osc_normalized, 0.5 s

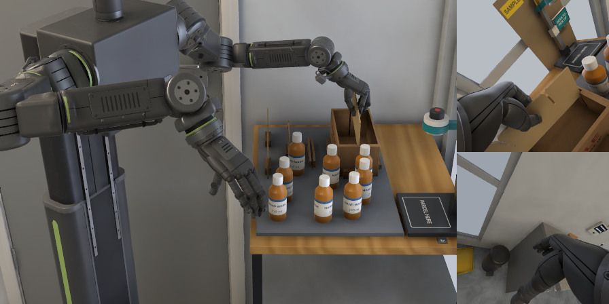R 524 -215 378, 0 0 -100, 100 0 0, 81, tips 13 -10 103, 18 89 104, 3 90 105, -11 90 102, -24 88 86. L 370 595 159, 6 3 -100, -93 -37 -7, 0, tips 13 -32 104, 19 -43 106, 3 -43 104, -11 -39 102, -24 -41 92. Base. Camera 1107 -1042 1044, -51 70 -49, 82 57 -3

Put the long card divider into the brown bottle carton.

[0.000, 0.000, 0.000, 0.000, 0.000, 0.000, -1.00, 0.000, 0.000, 0.000, 0.000, 0.000, 0.000, 0.000, 0.000, 0.000, 0.000, 0.000, 0.000, 0.000, 0.000, 0.000, 0.001, -0.037, 0.001, 0.005, 0.013, 0.046, 1.00, 0.002, -0.019, -0.012, -0.002, 0.014, -0.007, 0.000, 0.000, 0.000, 0.000, 0.000, 0.000, 0.000, 0.000, 0.000, 0.000, 0.000, 0.000]
